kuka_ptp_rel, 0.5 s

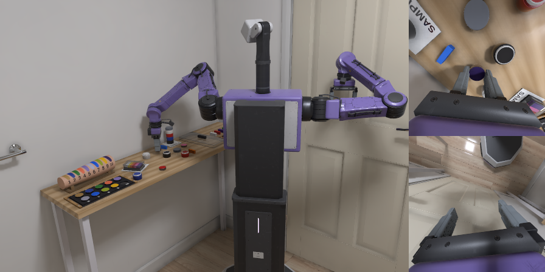R joints 78 95 135 129 -5 -151 102, 322 -367 279, 0 0 -100, 0 100 0, 94. L joints 118 12 -65 113 89 -62 11, 243 596 38, 0 0 -100, -96 -28 0, 35. Torso joints 754. Base. Camera -1536 -129 756, 91 23 -33, 23 -97 -5

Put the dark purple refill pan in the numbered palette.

R: PTP_REL {A1 0.03, A2 -0.03, A3 -0.23, A4 0.13, A5 -0.45, A6 0.39, A7 -0.25}
L: PTP_REL {A1 4.10, A2 5.51, A3 -11.27, A4 5.90, A5 -0.51, A6 -3.56, A7 -12.96}
L: GRIP(29.1)
SET_torso({t1 1.3})
